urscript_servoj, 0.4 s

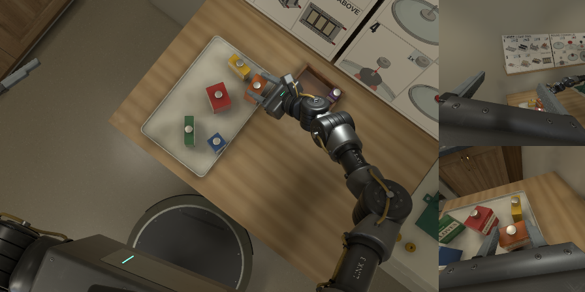R joints 62 18 -101 60 -13 16 -120, 631 -15 914, 25 78 -58, 95 -31 0, 54. L joints -19 59 65 139 -53 8 -99, 419 416 1384, 86 -50 -7, -50 -83 -26, 110. Torso joints 905. Camera 285 -33 2123, 12 5 -99, 37 -93 0
servoj([1.0736, 0.3224, -1.7577, 1.0518, -0.2265, 0.2786, -2.1002]) # right
rq_move(129) # right
servoj([-0.3275, 1.0254, 1.1272, 2.4198, -0.9267, 0.1405, -1.7196]) # left
rq_move(0) # left
set_torso([0.905])

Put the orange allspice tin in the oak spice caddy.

servoj([1.0732, 0.3223, -1.7577, 1.0506, -0.2261, 0.2797, -2.1004]) # right
rq_move(222) # right
servoj([-0.3272, 1.0257, 1.1273, 2.4210, -0.9266, 0.1397, -1.7184]) # left
